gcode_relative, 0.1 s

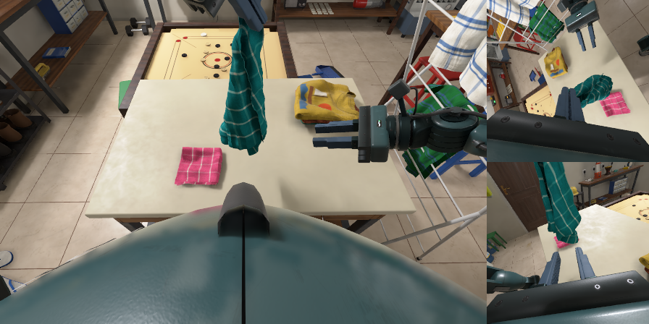R 421 -163 993, 28 88 -38, 95 -30 1, 30. L 456 -18 1206, 33 -48 -81, -59 56 -58, 2. Base. Head 0 55. Camera 102 0 1351, 57 0 -82, 0 -100 0

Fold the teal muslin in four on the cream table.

T1 G91 G1 X-1.0 Y1.5 Z0.6 A-0.1 B0.0 C-0.4 S29.9
T2 G91 G1 X0.0 Y0.0 Z0.0 A-0.7 B1.0 C1.7 S0.1
